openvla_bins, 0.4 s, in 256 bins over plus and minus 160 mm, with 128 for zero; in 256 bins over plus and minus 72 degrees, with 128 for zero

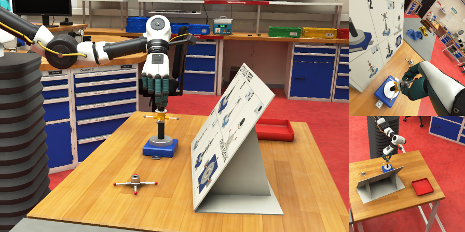R -37 -44 1173, -2 96 28, -1 28 -96, 14, tips 17 34 124, 24 62 125, 6 63 125, -9 40 61, -21 40 55. Base. Camera 437, 2 -96 -28

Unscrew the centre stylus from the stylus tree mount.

127 128 128 130 54 107 0 128 132 125 127 126 127 128 127 127 128 128 126 127 128 126 128 128 128
